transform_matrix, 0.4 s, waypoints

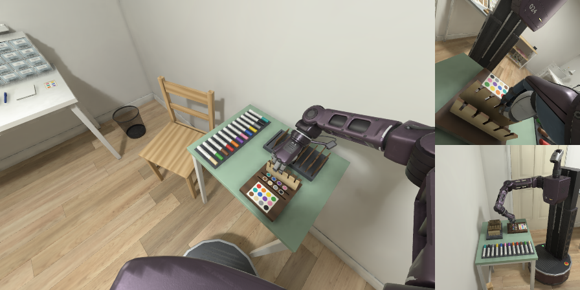R 446 -115 83, -9 4 -100, -81 58 9, 0, tips 13 32 104, 21 43 105, 6 45 105, -9 36 47, -18 35 43. Base. Camera 123 19 573, 59 17 -79, 28 -96 0
matrix: -0.583 -0.808 -0.085 0.446 -0.812 0.582 0.043 -0.115 0.015 0.095 -0.995 0.083; gripper: 0.000; thumb: 0.013 0.032 0.104; index: 0.021 0.043 0.105; middle: 0.006 0.045 0.105; ring: -0.009 0.036 0.047; little: -0.018 0.035 0.043
base: 0.000 0.000 0.000

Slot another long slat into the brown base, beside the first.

matrix: -0.579 -0.814 -0.051 0.449 -0.809 0.567 0.154 -0.117 -0.097 0.130 -0.987 0.075; thumb: 0.015 0.046 0.099; index: 0.018 0.035 0.102; middle: 0.005 0.039 0.102
base: 0.000 0.000 0.001
